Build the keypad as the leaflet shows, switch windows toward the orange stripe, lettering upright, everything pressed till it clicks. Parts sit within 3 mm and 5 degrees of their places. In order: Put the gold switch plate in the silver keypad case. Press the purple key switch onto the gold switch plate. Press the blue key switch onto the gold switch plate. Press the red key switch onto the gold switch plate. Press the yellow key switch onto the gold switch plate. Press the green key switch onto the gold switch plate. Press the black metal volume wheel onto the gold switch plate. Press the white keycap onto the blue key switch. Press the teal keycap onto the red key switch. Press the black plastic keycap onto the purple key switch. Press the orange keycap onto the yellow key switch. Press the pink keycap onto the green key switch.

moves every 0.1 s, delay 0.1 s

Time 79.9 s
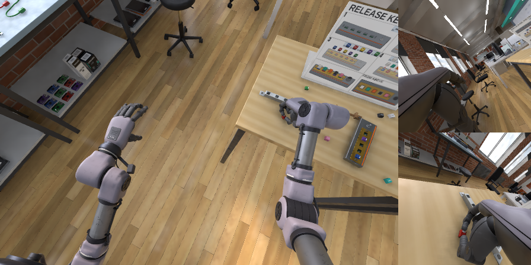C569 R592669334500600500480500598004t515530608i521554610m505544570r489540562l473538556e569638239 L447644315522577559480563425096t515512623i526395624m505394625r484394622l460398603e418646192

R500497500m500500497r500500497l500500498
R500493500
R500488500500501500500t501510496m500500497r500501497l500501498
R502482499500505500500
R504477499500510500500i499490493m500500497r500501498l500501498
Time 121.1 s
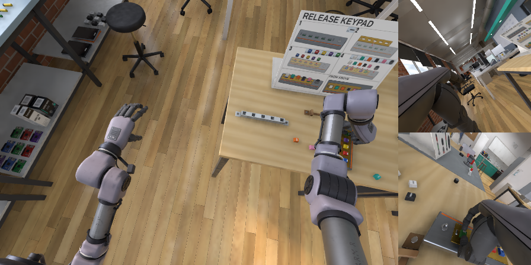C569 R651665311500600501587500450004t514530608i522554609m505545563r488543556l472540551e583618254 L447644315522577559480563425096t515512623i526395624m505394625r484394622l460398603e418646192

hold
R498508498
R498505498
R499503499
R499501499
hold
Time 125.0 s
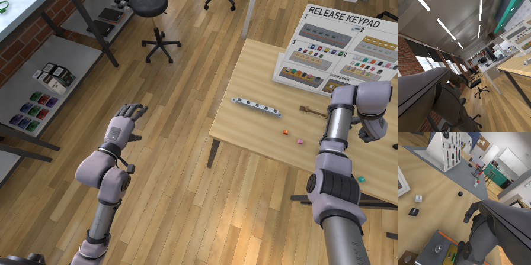C569 R651656311500600500587500450026t515518608i523575610m505543574r489540566l473538559e586617254 L447644315522577559480563425096t515512623i526395624m505394625r484394622l460398603e420646189

B468440542
B467438543
B466436545
B466435546
B465433547
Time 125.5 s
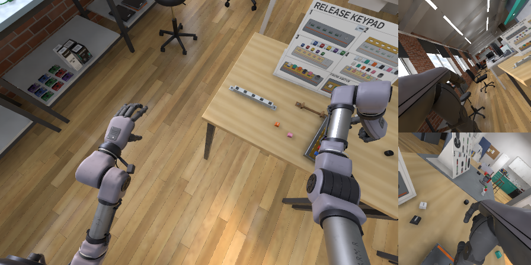C569 R651656311500600500587500450026t515518608i523575610m505543574r489540566l473538559e586617254 L447644315522577559480563425096t515512623i526395624m505394625r484394622l460398603e420646189

B464430548
B464430549
B464430549
B463430549
B463431548
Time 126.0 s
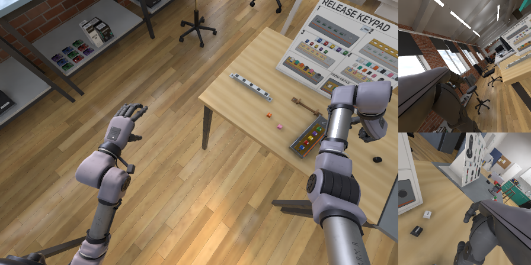C569 R651656311500600500587500450026t515518608i523575610m505543574r489540566l473538559e587617254 L447644315522577559480563425096t515512623i526395624m505394625r484394622l460398603e421646188

B464431548
B464431548
B465432547
B465434546
B466436545
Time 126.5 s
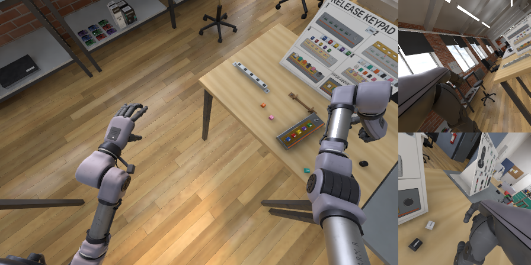C569 R651656311500600500587500450026t515518608i523575610m505543574r489540566l473538559e586617254 L447644315522577559480563425096t515512623i526395624m505394625r484394622l460398603e420646189

B467437544
B468439542
B469442540
B471445538
B473449536
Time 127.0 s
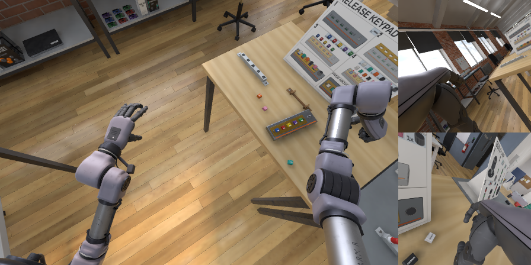C569 R651656311500600500587500450026t515518608i523575610m505543574r489540566l473538559e586617255 L447644315522577559480563425096t515512623i526395624m505394625r484394622l460398603e420646189

B475453534
B476456531
B478460528
B480464525
B482468523
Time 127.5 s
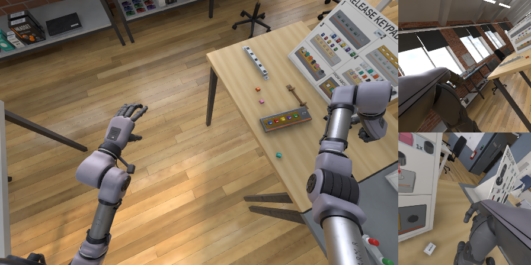C569 R651656311500600500587500450026t515518608i523575610m505543574r489540566l473538559e585617255 L447644315522577559480563425096t515512623i526395624m505394625r484394622l460398603e419646191

B484471521
B486475517
B489480514
B491485511
B494490507
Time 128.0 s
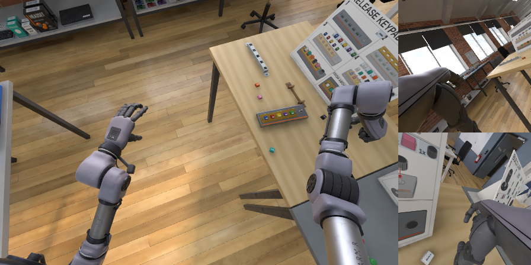C569 R651656311500600500587500450026t515518608i523575610m505543574r489540566l473538559e585617255 L447644315522577559480563425096t515512623i526395624m505394625r484394622l460398603e418646192

B497495504
hold
hold
hold
hold
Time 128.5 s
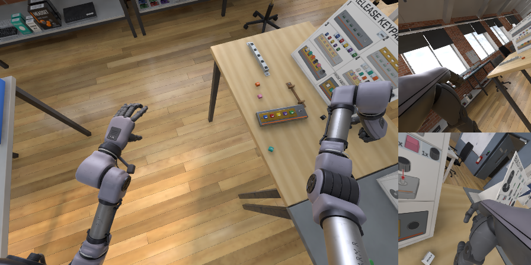C569 R651656311500600500587500450026t515518608i523575610m505543574r489540566l473538559e585617255 L447644315522577559480563425096t515512623i526395624m505394625r484394622l460398603e418646192

hold
hold
hold
R499500498500495500500
R497500496500489500500
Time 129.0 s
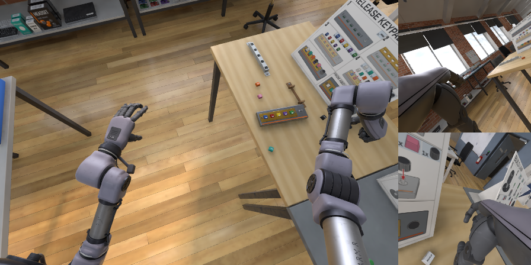C569 R651655311500600500588500452026t515518608i523575610m505543574r489540566l473538559e585618254 L447644315522577559480563425096t515512623i526395624m505394625r484394622l460398603e418646192

R494500492500484500500
R492500490500482500500
R491501487500481500500
R490500485500480500500
R488500483500480500500
